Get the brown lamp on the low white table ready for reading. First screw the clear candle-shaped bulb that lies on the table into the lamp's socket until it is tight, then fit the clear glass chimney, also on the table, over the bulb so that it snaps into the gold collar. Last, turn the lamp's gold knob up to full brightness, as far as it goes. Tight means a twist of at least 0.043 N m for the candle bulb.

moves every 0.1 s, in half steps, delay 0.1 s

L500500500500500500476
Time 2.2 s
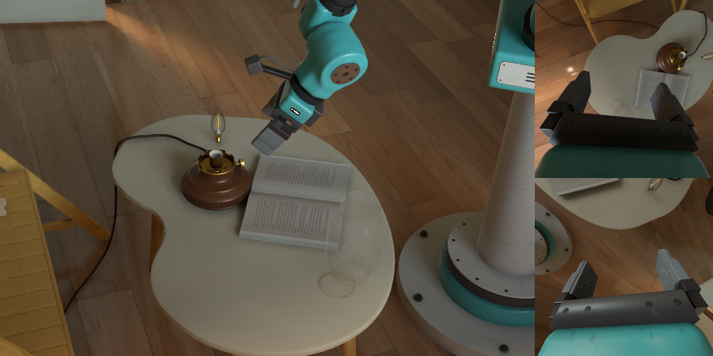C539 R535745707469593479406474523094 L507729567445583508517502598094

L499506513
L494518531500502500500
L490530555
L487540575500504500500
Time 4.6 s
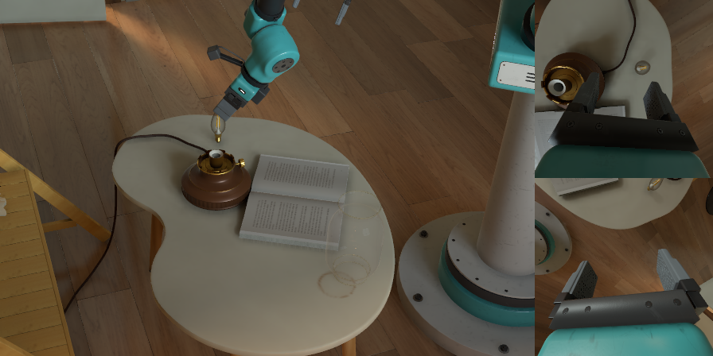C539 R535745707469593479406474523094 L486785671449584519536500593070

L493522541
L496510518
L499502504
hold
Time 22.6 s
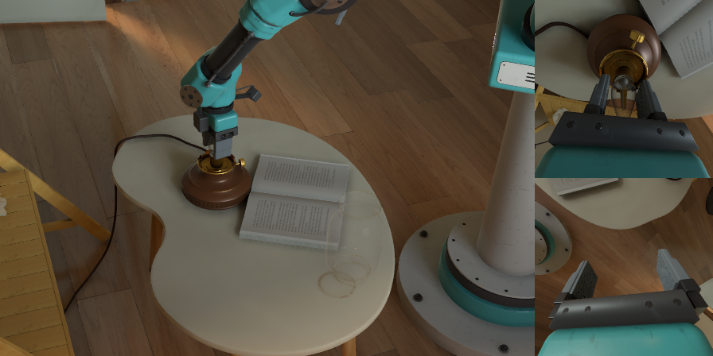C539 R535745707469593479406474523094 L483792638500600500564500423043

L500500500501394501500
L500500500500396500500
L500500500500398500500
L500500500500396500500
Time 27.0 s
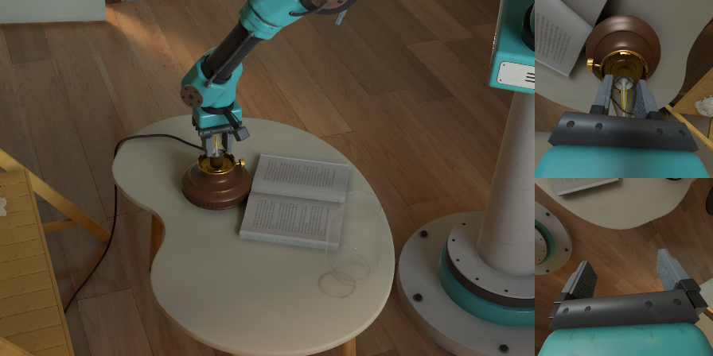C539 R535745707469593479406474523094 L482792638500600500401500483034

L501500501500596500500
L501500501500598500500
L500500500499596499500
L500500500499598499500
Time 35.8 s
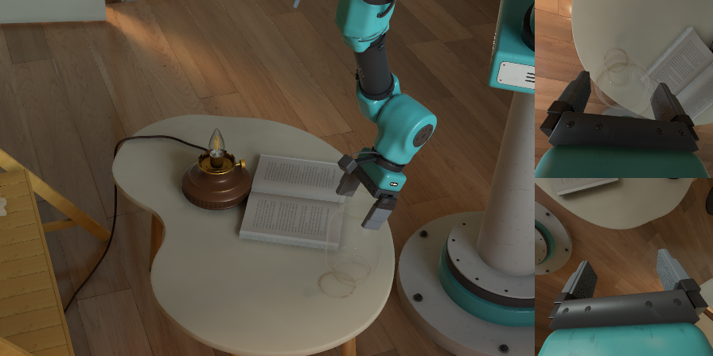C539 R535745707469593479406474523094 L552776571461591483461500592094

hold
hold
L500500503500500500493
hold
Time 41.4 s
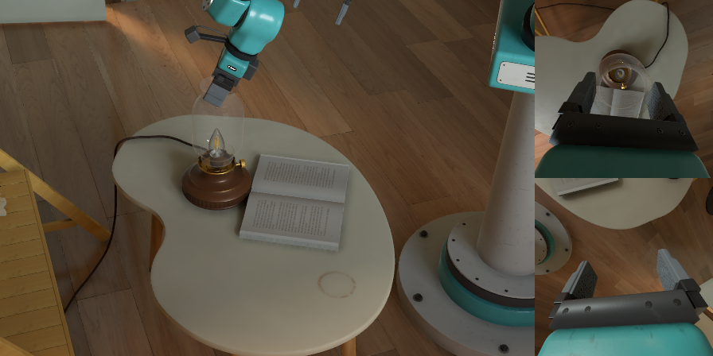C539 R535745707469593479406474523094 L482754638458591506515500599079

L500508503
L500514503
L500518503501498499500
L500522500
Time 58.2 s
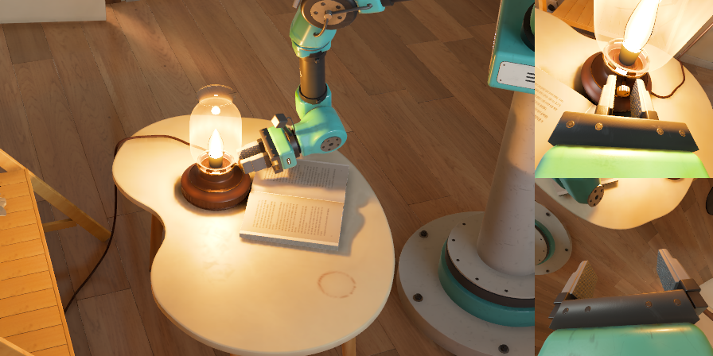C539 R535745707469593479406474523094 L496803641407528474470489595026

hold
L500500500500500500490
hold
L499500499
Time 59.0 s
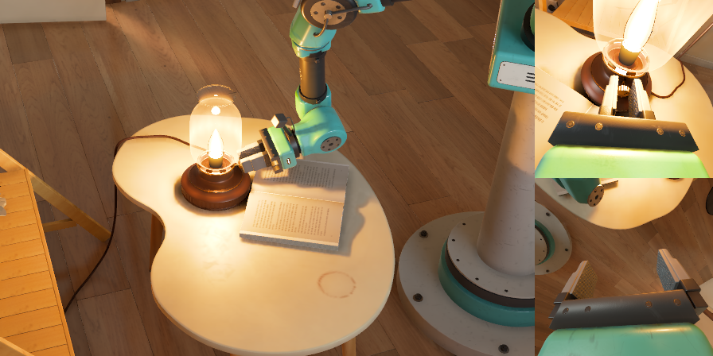C539 R535745707469593479406474523094 L495803641408528472470498596020

L497500503458500488500
L499500504449500486500
L499500504445500484500
L499500504445500484500
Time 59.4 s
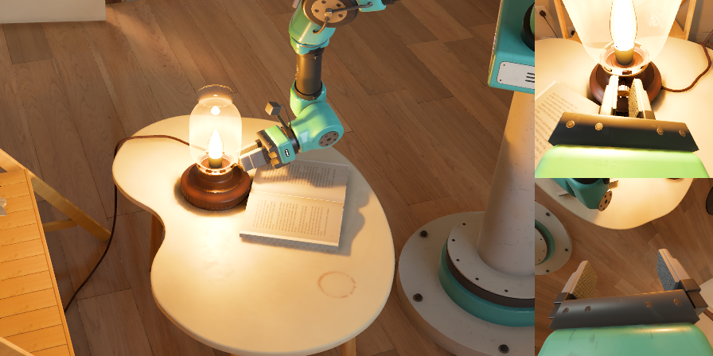C539 R535745707469593479406474523094 L495803641411526463472532590020

L499502504445500484500
L499502504445500484500
L499502504449500486500
L499502504458500488500
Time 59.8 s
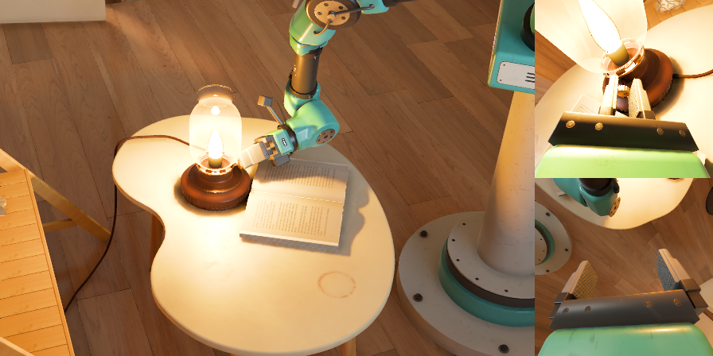C539 R535745707469593479406474523094 L495803642414520453478569569020

L499502501476502493500
L500500500492502497500
L500500500
hold
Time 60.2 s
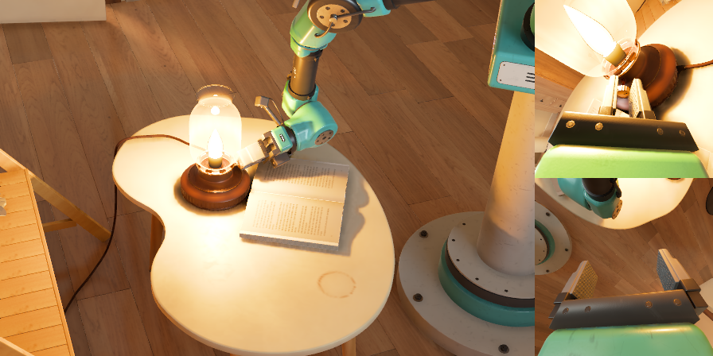C539 R535745707469593479406474523094 L495803642415518451481577561020

L500500500500500500510
L500500500500500500506
hold
hold
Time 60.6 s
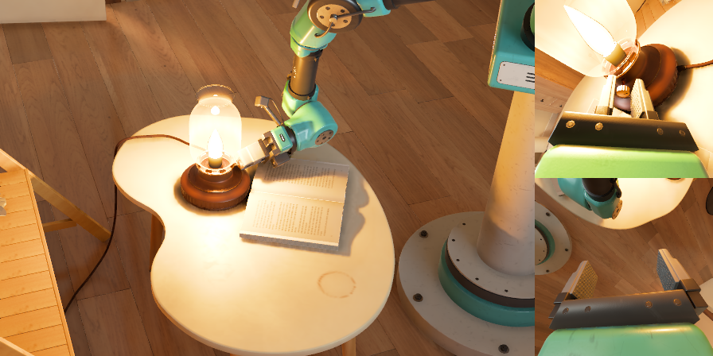C539 R535745707469593479406474523094 L495803642415518451481577561026

L500500500503500500500
L500500500518500504500
L500498497538500510500
L501498496555500516500
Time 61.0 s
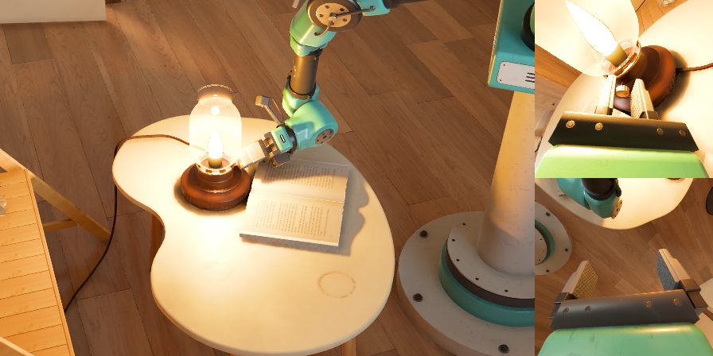C539 R535745707469593479406474523094 L495803642414521454478566572026

L501498496565500520500
L501498496572500522500
L501498496572500522500
L499498496564500519500
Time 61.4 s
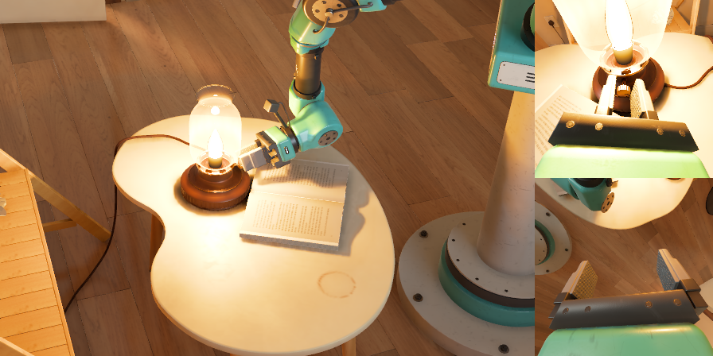C539 R535745707469593479406474523094 L495802641410527467470517594026

L501500496554502514500
L501500499535502510500
L500500500513500504500
hold
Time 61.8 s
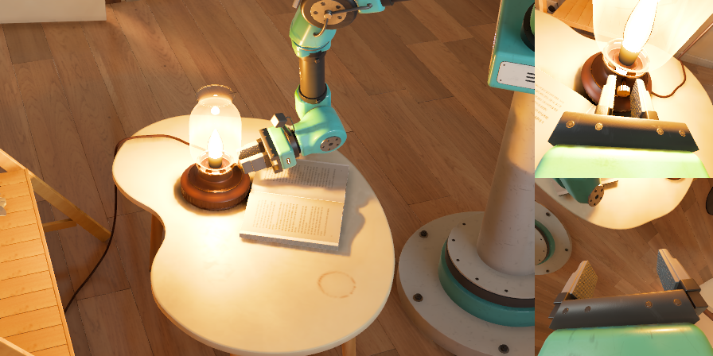C539 R535745707469593479406474523094 L495802641407528474470489595026

hold
L497500500500500500490
L497500500497500500500
L497500500483500494500
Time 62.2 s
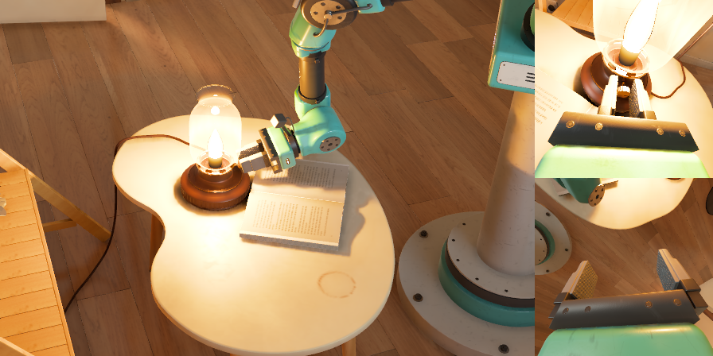C539 R535745707469593479406474523094 L495802641407527474470490595020

L497500503468500490500
L497500503453500487500
L499500504446500486495
L499502504445500484500
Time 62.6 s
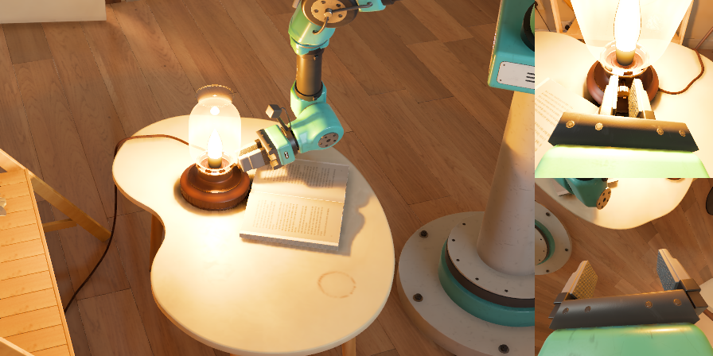C539 R535745707469593479406474523094 L495803641410527465471524593020

L499502504445500484500
L499502504445500484500
L499502504445500484500
L499502504452500486500
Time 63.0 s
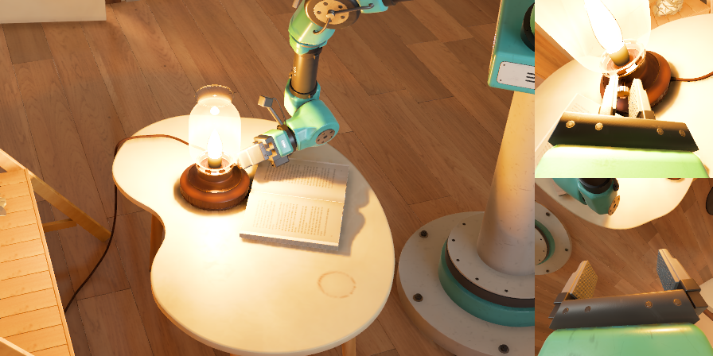C539 R535745707469593479406474523094 L494803642414522455476563574020

L500504503460500488500
L500502503479502493500
hold
hold
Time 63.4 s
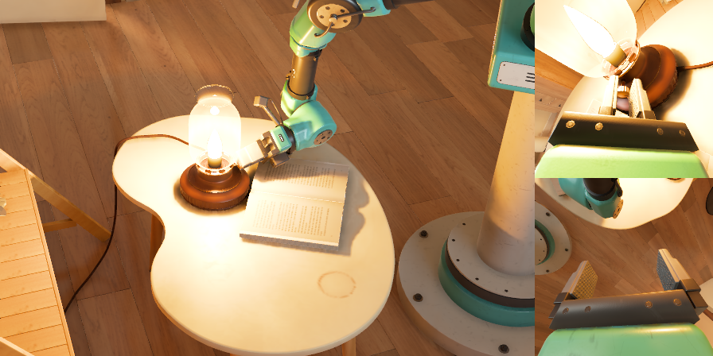C539 R535745707469593479406474523094 L494803642415518451481576562019

hold
L500502500500500500512
hold
hold
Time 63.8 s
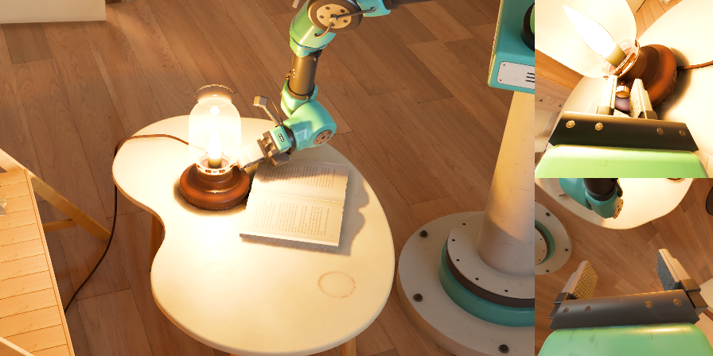C539 R535745707469593479406474523094 L494803642415518451480576561030

hold
L508504506
L524500513
L534496517
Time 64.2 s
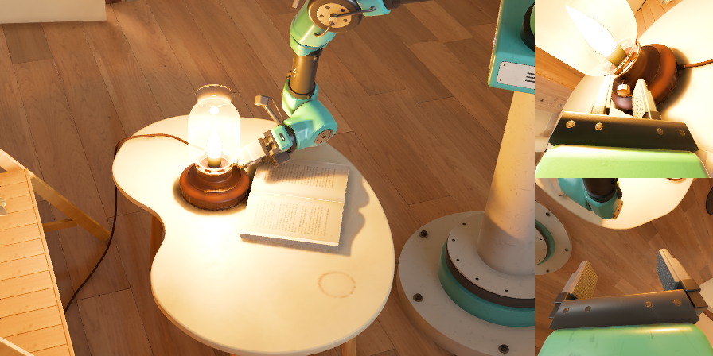C539 R535745707469593479406474523094 L497803644415518451481577561031

L535492521
L528494517
L516498507
hold
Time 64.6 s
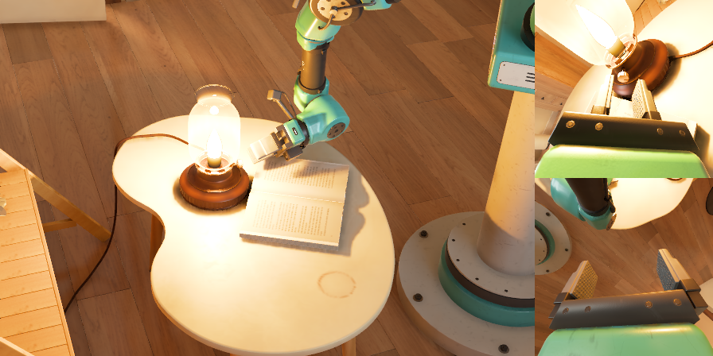C539 R535745707469593479406474523094 L502802647415518451481576562031

L500500500
hold
hold
L509488494511504494540
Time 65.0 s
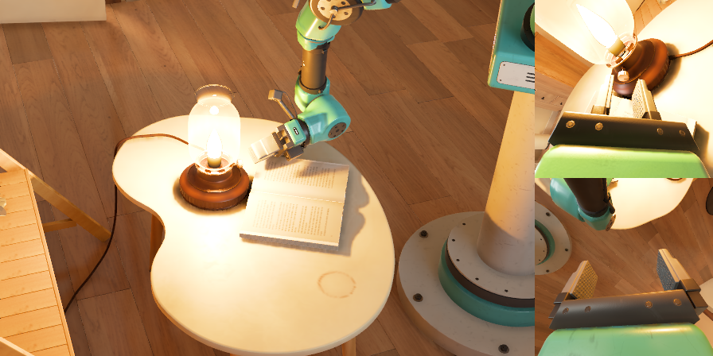C539 R535745707469593479406474523094 L503802647415519452482576563032

L520474489526510489540
L533460482540514483540
L540450478550516479540
L544444476554516478540
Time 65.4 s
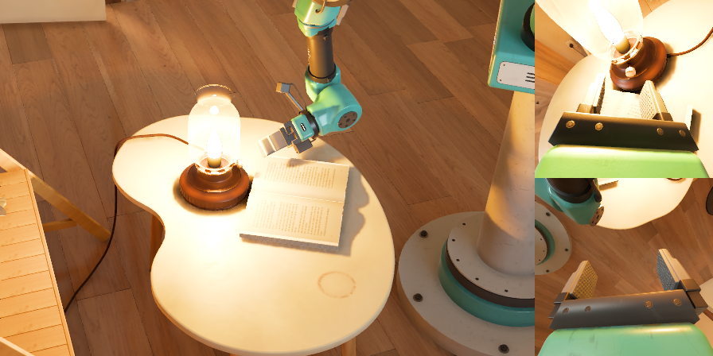C539 R535745707469593479406474523094 L509793644414539468495557582063

L547444476554516478500
L547444476554518478500
L544444479554518478500
L538452482545514480500
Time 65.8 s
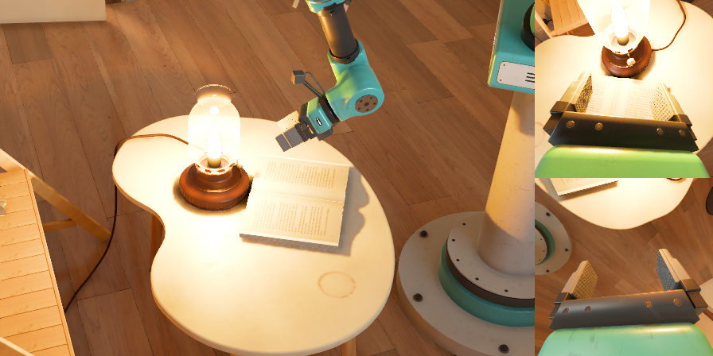C539 R535745707469593479406474523094 L519781639420560500513519597094

L530462485534512486500
L517478492520508492500
hold
L500500500501500499500
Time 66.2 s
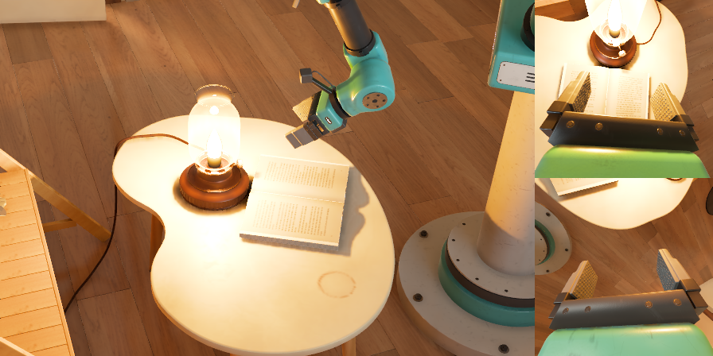C539 R535745707469593479406474523094 L524775637425564514520501598094

hold
L500500500
hold
hold
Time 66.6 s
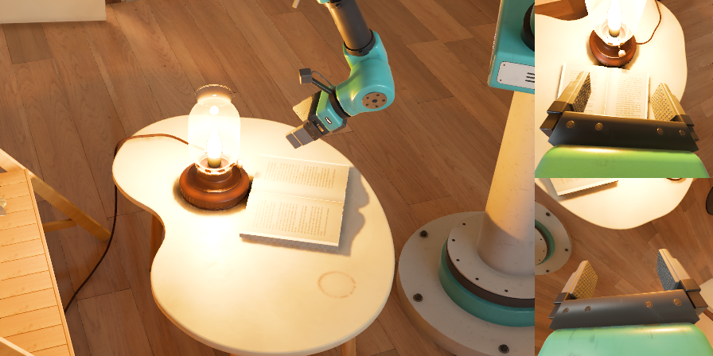C539 R535745707469593479406474523094 L524775637425565514519501598094

hold
hold
hold
hold
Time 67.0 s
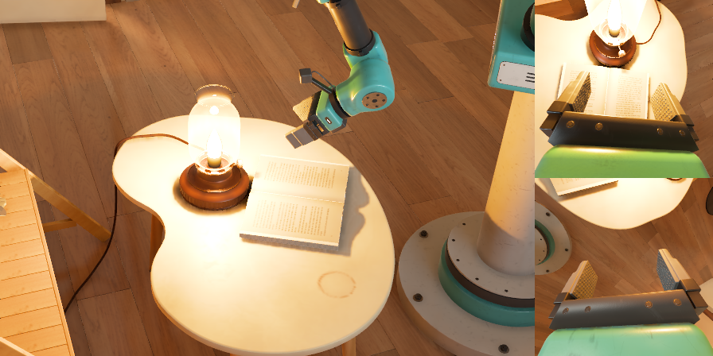C539 R535745707469593479406474523094 L524775637425565514519501598094

hold
hold
hold
hold
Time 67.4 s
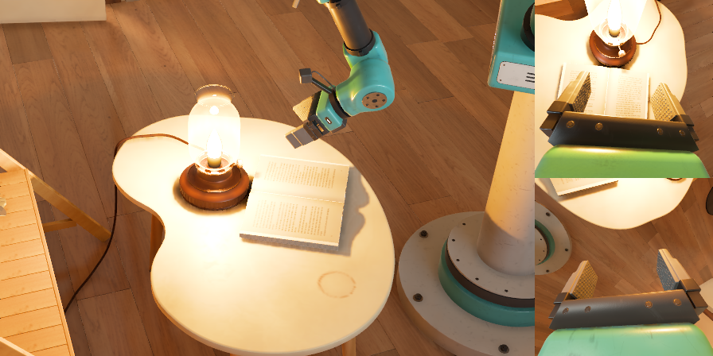C539 R535745707469593479406474523094 L524775637425565514519501598094

hold
hold
hold
hold
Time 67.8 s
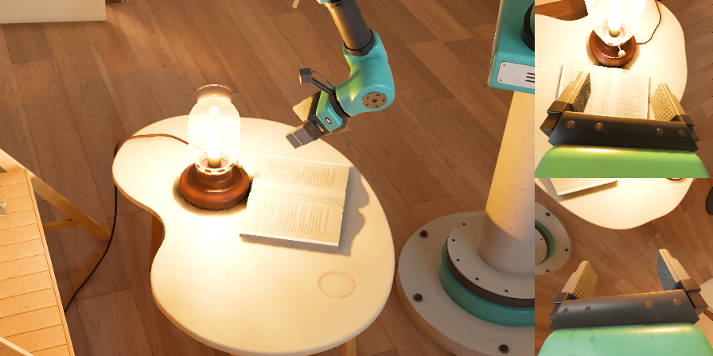C539 R535745707469593479406474523094 L524775637425565514519501598094

done
